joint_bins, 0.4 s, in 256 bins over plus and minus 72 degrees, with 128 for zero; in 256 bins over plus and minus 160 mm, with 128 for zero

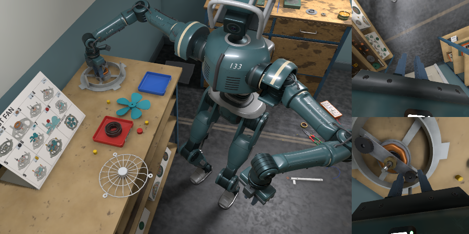R joints 32 99 -53 78 -77 72 159, 304 -656 67, 0 1 -100, 0 100 1, 36. L joints 86 71 -80 105 -90 96 -158, 429 366 149, 0 0 -100, 20 98 0, 20. Torso joints 414. Base. Camera 911 471 1065, -49 -45 -75, -66 75 -2

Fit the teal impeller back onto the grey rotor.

131 133 137 131 127 140 115 121 128 128 128 128 128 128 128 46 128 128 128 128
